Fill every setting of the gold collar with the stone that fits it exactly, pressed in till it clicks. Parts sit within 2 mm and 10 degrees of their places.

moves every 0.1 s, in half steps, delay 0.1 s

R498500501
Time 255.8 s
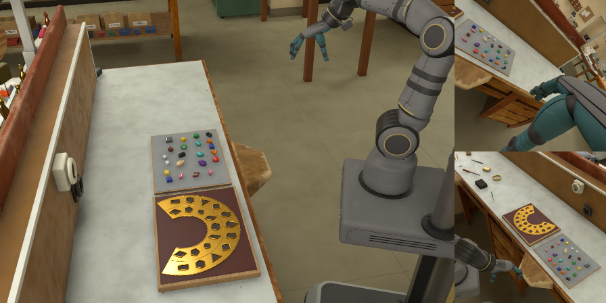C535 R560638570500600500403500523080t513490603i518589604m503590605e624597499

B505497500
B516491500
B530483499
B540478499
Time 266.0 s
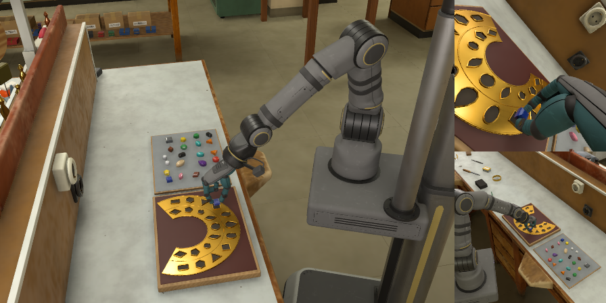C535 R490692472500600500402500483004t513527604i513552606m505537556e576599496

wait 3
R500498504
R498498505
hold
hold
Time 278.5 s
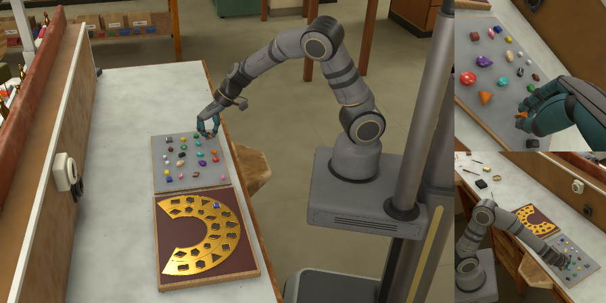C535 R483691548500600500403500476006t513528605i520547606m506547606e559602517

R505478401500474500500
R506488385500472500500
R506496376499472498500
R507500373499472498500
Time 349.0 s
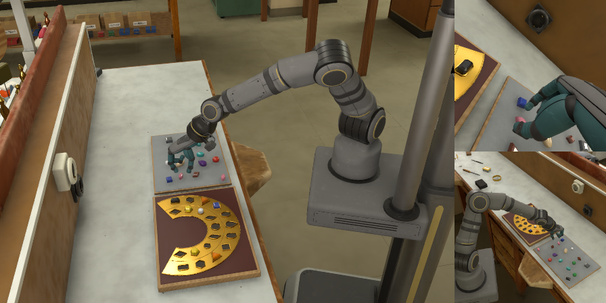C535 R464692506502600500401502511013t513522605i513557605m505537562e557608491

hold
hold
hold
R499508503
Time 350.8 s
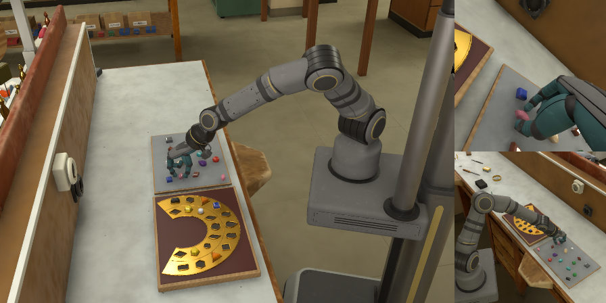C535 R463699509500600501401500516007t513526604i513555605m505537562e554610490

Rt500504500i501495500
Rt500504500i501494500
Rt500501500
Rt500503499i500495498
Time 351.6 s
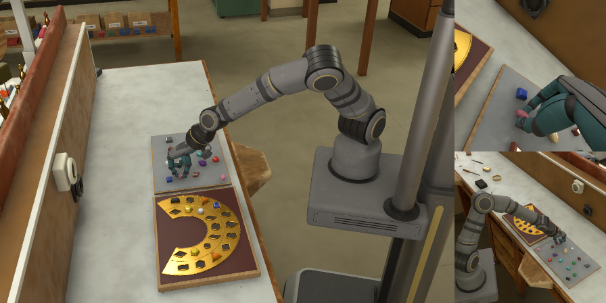C535 R463699509500600501401500516002t513529605i513550605m505537560e554610490

hold
Rt501507498m500500497
hold
R501498502
R501482502
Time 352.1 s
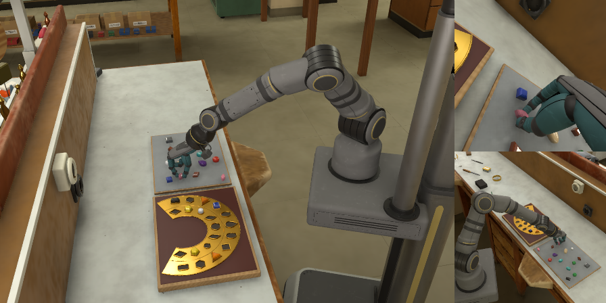C535 R463699509500600501401500516001t513529605i513550605m505537556e554610490

R500464500500498500500t501506498i501494498m500500499
R501456497498490501500t501505499i501495499
R505460491498480501500m501500500e517480518
R508466485500468500500m500500501
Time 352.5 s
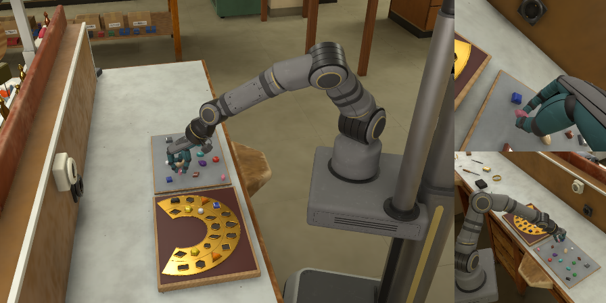C535 R464693508500600500401500511002t513529605i513550606m505537556e557608492

R512470474500458500500
R517478466500454500500
R520488462499452498500
R523496459499454498500
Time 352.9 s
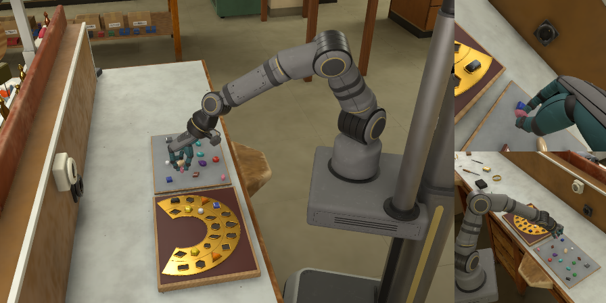C535 R466689503500600501401500489002t513529605i513550606m505537556e559605497

R522498457499454498500
R522500457498454501500
R522500457498452501500
R523500459498452501500
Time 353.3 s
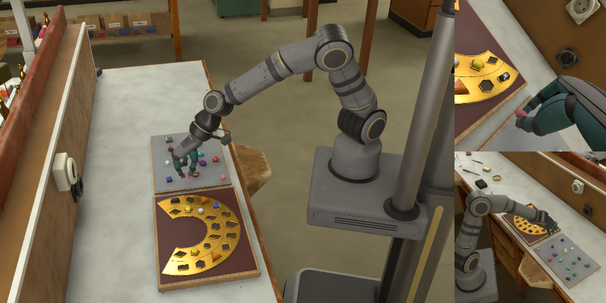C535 R470689494500600500409500458002t513529605i513550606m505537557e560602503

R523498459499452498500
R520498458499454498500
R520500458500454500500
R520500458500454500500
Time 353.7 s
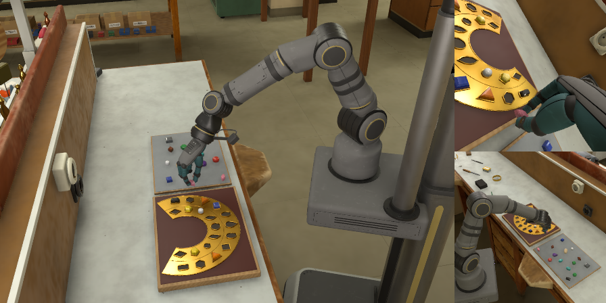C535 R474689487500600501425501434002t513529605i513550606m505537557e559603504

R522500457500452500500
R523500459499452498500
R522498457497452499500
R522500457497454499500e488510488
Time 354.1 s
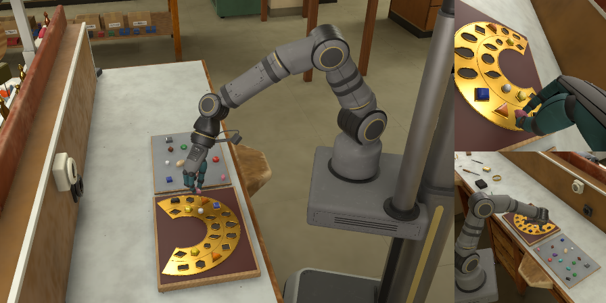C535 R478689479500600501447501415002t513529605i513550606m505537557e557604504

R522498457500454500500
R522500457500454500500
R522500457500452500500
R523502459499452498500
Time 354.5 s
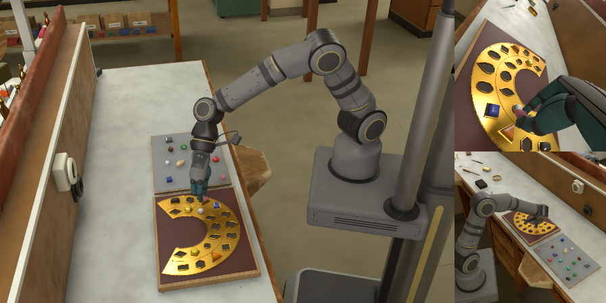C535 R482689472500600501470501405002t513529605i513550606m505537557e556605502

R523504459499452498500
R520508462499454498500
R518510467498454501500
R511512477498460501500
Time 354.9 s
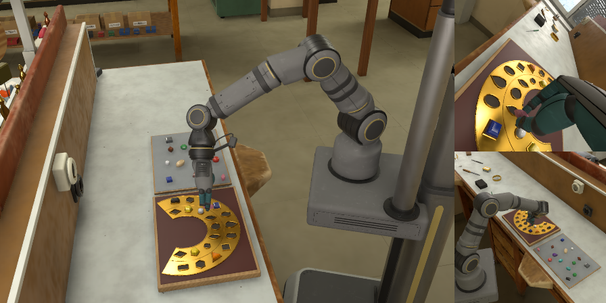C535 R486690464500600501502500400002t513529605i513550606m505537557e551609499

R508510485498466501500
R504508494500480500500
hold
hold
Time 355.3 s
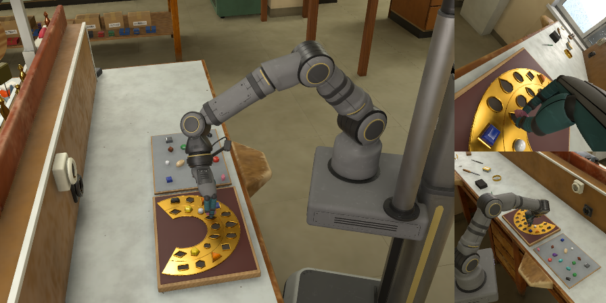C535 R487692462500600500517500402002t513529605i513550606m505537557e549611498

hold
R498504501498502501500
R496508502498506501500
R496512502
R498512501498504501500
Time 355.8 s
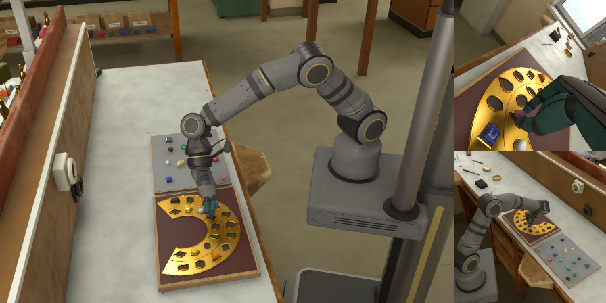C535 R486693461500600500515500401002t513529605i513550606m505537557e548611498

R501512502
R501512502
hold
hold
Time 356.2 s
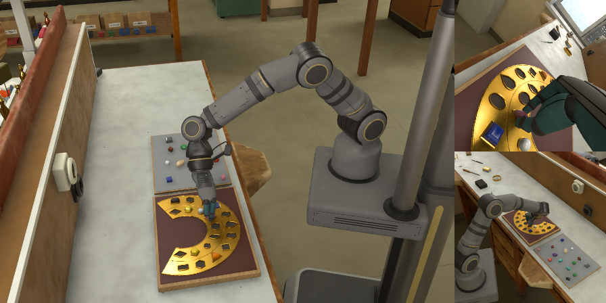C535 R486695461499600499515499401002t513529605i513550606m505537557e548612499

hold
Rt501503499i500498499
R501500502t500501500i500500501
Rt500499500i500501500
R501498502t500498500i500502500
R500496500t500498500i500502499
R498492501t500497500i500503500
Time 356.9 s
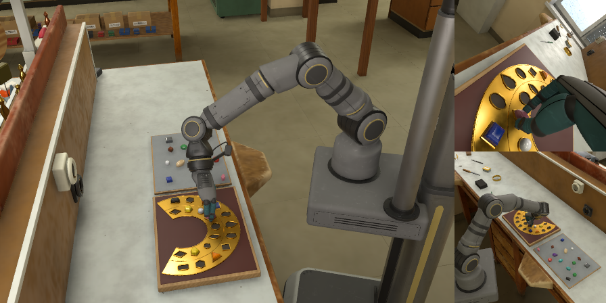C535 R486695461499600499515499401005t513527605i513552606m505537557e548612499

R498480501506500499500t500495500i499505500m500500502
R499472503513500500500
R498476514518500500500
R498486523518500500500t500499499m500500502
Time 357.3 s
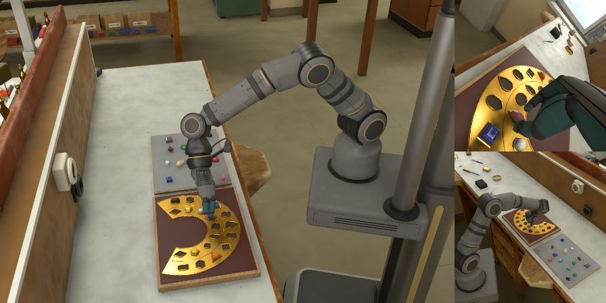C535 R486691462499600505515505401012t513522605i513556606m505537558e549611498

R496496524512500501500i500500499
Rm500500502
Rm500500502
hold
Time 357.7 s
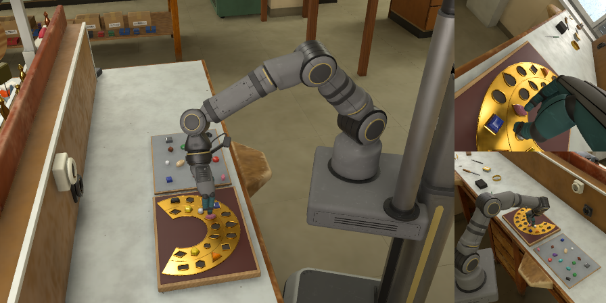C535 R485691465499599510515510402012t513522604i513556605m505537561e550610498

hold
R502504504m500499501
R500508504
R499514503
R501516502
R501518502i500500501
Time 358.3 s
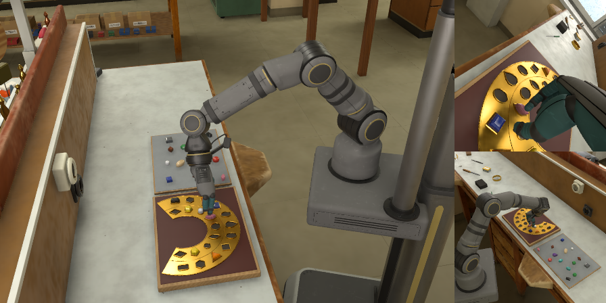C535 R486692465498599510515510402011t513522604i513555604m505536562e549611498

R499520503502500499500
R499522503i500503501
R500524504i499504502e495508489
Ri499506502
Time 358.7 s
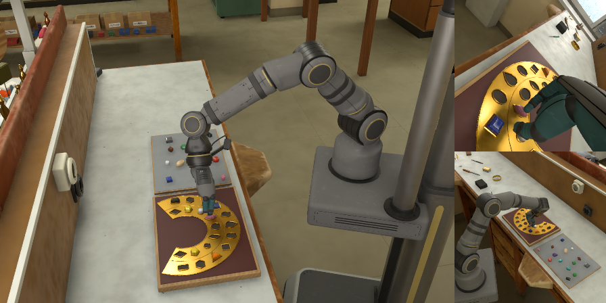C535 R486693464498600509515509402009t513522604i513552604m505536562e549611497

hold
Ri499509503
Ri499510503
Ri499511503
R500524509i499512503
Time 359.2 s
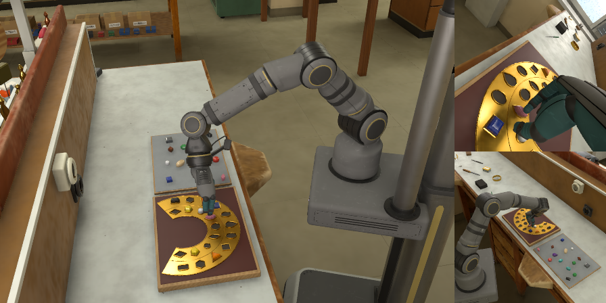C535 R486692464498600509515509402009t513522604i513552604m505536562e549611497

R500520509t500498500i499515502
R499504507i499516502
R500488509i499516502
R499484516502502499500i499515502
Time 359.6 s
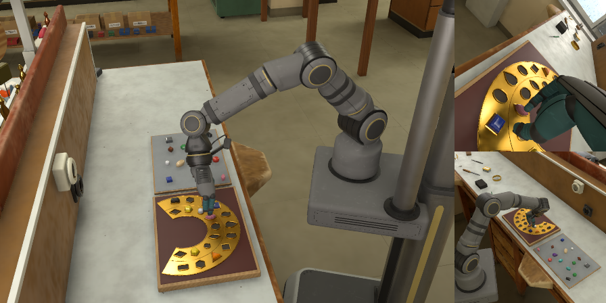C535 R486692465499600510515510402014t513520604i513559606m505536562e550611497

R496482530500506500500i499510501
R492486559497512499500i500495499
R489488585496514500500i501491499
R486492608496514500500i501491499
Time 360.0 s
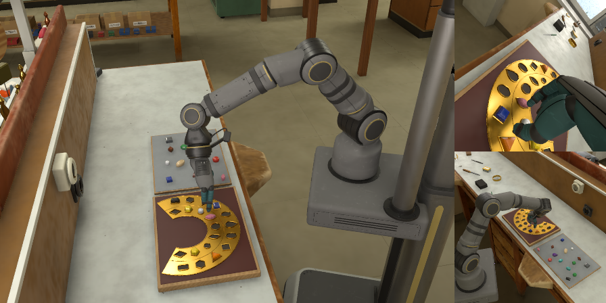C535 R484689473500600509509509401017t513520604i512563606m505536562e551609500

R483496625496514500500
R483500634496514500500
R482500636496514500500e482510537
R482500636496514500500
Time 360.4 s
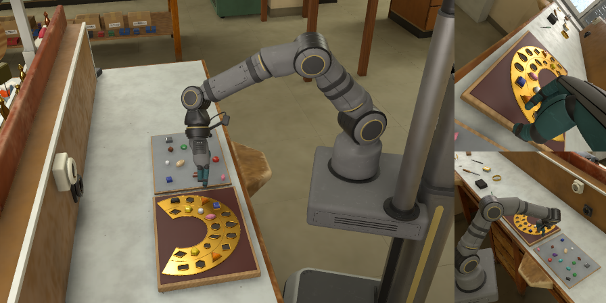C535 R481689495500600506501506400015t513520604i513559606m505536562e549609508

R482500636496516500500
R482502636496516500500
R485508633496516500500
R486514621496514500500
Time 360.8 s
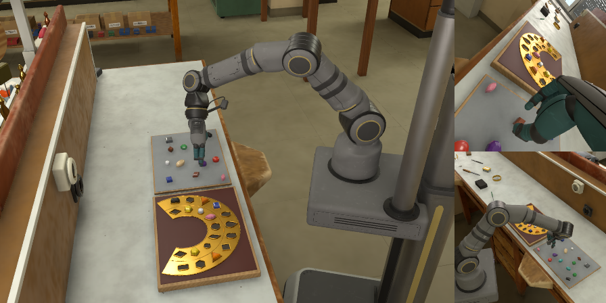C535 R478689519501600503491503400015t513520604i513559606m505536562e544613516

R487518605496514502500
R490522578496512502500
R494522554498510501500
R496516529
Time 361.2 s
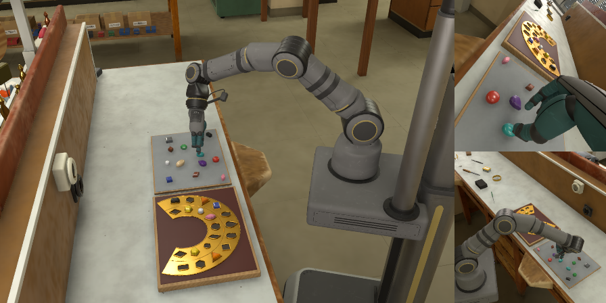C535 R476693534500600500484500401015t513520604i513559606m505536562e540618523

R499508512500504500500
R499500503
hold
hold
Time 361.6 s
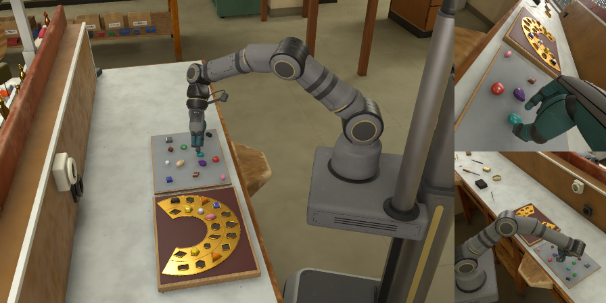C535 R476694535500600500482500402015t513520604i513559606m505536562e540619524

R501502502500510500500
R501506502500518500500e504492489
R501512502500522500500
R500516500500518500500
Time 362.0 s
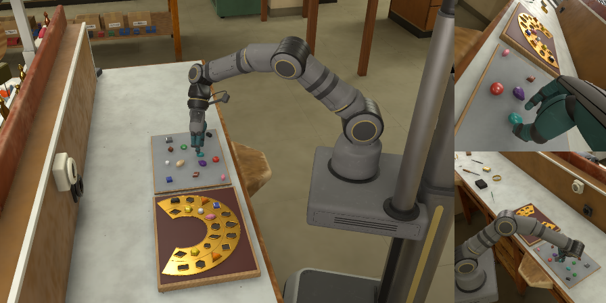C535 R476695536500600500474500403015t513520604i513559606m505536562e540618523

R500518500500512500500
R500518500
R500516500
R500514500
